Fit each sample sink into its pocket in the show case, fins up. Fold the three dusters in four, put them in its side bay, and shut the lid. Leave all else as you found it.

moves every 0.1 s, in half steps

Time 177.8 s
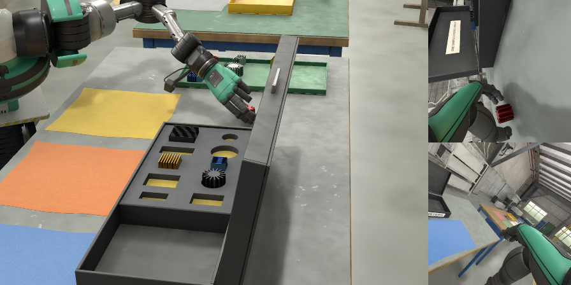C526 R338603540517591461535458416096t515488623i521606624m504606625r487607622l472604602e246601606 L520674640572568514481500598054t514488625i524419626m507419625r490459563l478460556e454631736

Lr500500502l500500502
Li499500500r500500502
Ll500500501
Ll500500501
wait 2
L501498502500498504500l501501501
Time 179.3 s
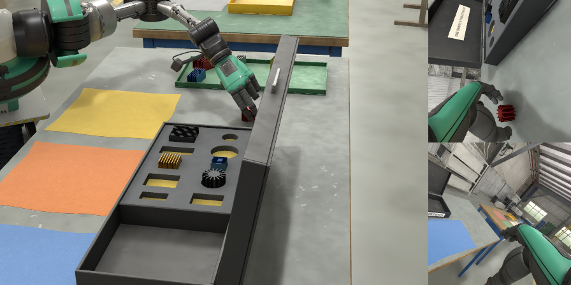C526 R338603540517591461535458416096t515488623i521606624m504606625r487607622l472604602e246601606 L520673640545588513472501596054t514488625i523419626m507419625r490460566l479461560e457630733

L504494500493490521500
L504496500494486519500
L503494501494484514500
L502494499492480511500e504508496
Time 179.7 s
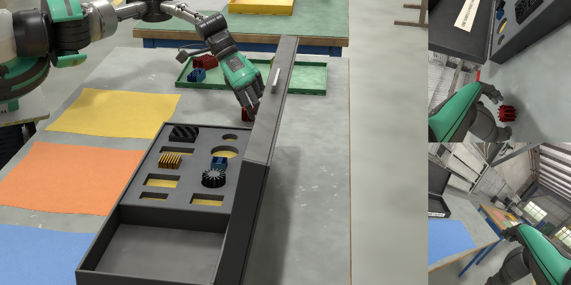C526 R338603540517591461535458416096t515488623i521606624m504606625r487607622l472604602e246601606 L520672640532594512462501593054t514488625i523419626m507419625r490460566l479461560e458630731

L502496499492478511500
L503498501493478508500
L501496502493476508500
L500496500493476508500
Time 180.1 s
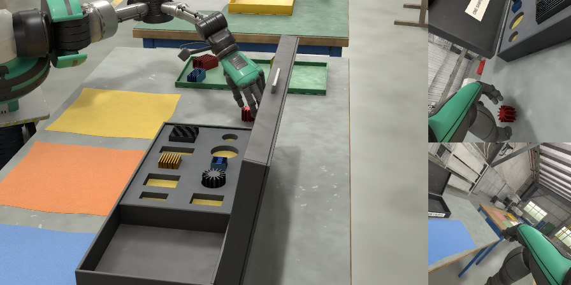C526 R338602540517591461535458416096t515488623i521606624m504606625r487607622l472604602e246601606 L520671640523597511446503584054t514488625i523419626m507419625r490460566l479461560e459631731

L500496500493476508500
L503496501493476508500
L503496501493476508500
L501496502493476508500
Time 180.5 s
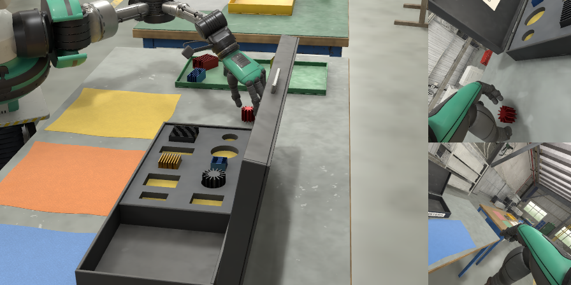C526 R338603540517591461535458416096t515488623i521606624m504606625r487607622l472604602e246601606 L520671640515598509432504573054t514488625i523419626m507419625r490460566l479461560e460631730

L500496500493476508500
L500496500491476509500
L501498502491476509500
L502498504493476508500e504508496
